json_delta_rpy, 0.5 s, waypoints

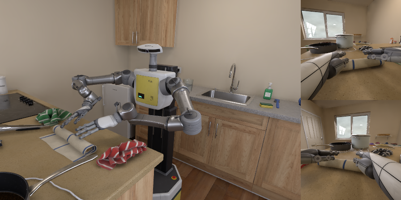R 646 -39 944, 23 61 -76, 97 -5 26, 39, tips 31 105 101, 29 155 105, 5 166 110, -19 156 105. L 646 43 942, 23 -60 -76, -97 -5 -25, 40, tips 30 -104 101, 29 -155 105, 5 -165 110, -19 -156 105. Base. Camera 1168 821 1400, -77 -57 -28, -61 79 4

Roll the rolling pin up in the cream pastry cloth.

{"right": {"position": {"x": 1.3, "y": -0.2, "z": -5.5}, "rotation": {"roll": 0.0, "pitch": 0.0, "yaw": 0.1}, "thumb": {"thumb_x": -0.1, "thumb_y": 0.2, "thumb_z": -0.1}, "index": {"index_x": -0.1, "index_y": -0.6, "index_z": 0.6}, "middle": {"middle_x": 0.3, "middle_y": 0.0, "middle_z": -0.2}}, "left": {"position": {"x": 1.1, "y": -0.1, "z": -4.9}, "rotation": {"roll": 0.0, "pitch": 0.0, "yaw": -0.1}, "thumb": {"thumb_x": -0.5, "thumb_y": -0.1, "thumb_z": 0.0}, "middle": {"middle_x": 0.1, "middle_y": -0.6, "middle_z": 0.2}}}
